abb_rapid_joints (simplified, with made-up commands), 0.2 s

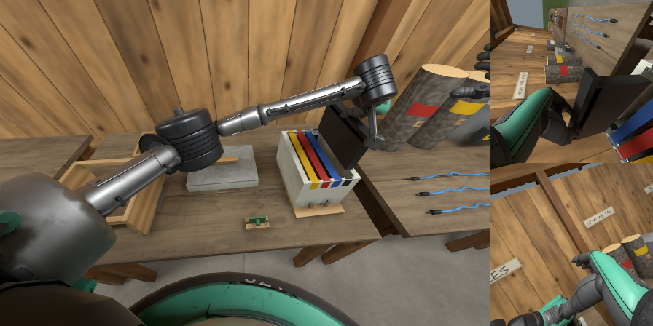R joints -9 43 39 135 -113 42 -116, 446 -319 483, 65 74 -20, 75 -57 34, 96, tips 15 -12 123, 21 106 124, 4 106 125, -13 107 122, -28 104 102. L joints 77 -9 -71 70 30 -64 -11, 558 -220 321, 67 19 -71, -28 96 -1, 10, tips 15 -29 124, 15 -63 125, 7 -45 63, -10 -43 56, -22 -42 51. Torso joints 380. Base. Head 10 47. Camera 87 13 586, 65 12 -75, 17 -99 0
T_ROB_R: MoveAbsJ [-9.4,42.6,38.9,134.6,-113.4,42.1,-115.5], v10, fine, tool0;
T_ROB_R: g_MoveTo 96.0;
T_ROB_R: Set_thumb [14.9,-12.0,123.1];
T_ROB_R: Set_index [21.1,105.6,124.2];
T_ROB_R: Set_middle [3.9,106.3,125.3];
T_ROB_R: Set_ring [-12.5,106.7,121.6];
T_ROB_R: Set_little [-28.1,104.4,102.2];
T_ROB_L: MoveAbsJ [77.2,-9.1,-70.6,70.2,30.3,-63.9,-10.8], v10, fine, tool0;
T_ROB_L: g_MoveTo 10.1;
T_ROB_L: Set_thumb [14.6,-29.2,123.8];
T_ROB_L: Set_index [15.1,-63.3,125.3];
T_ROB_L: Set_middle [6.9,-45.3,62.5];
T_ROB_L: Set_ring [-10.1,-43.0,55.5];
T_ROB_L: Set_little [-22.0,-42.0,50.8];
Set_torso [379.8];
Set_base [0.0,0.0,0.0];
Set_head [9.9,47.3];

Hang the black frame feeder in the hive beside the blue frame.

T_ROB_R: MoveAbsJ [-9.6,42.5,38.9,134.6,-113.4,42.0,-115.7], v10, fine, tool0;
T_ROB_L: MoveAbsJ [77.9,-8.3,-73.5,70.2,30.7,-62.2,-8.7], v60, fine, tool0;
T_ROB_L: g_MoveTo 0.0;
T_ROB_L: Set_thumb [15.7,-49.0,117.1];
T_ROB_L: Set_index [18.4,-44.6,118.9];
T_ROB_L: Set_middle [6.9,-45.5,62.6];
T_ROB_L: Set_ring [-10.2,-43.3,55.3];
T_ROB_L: Set_little [-21.6,-42.0,50.8];
Set_torso [380.8];
Set_base [0.1,-0.1,0.0];
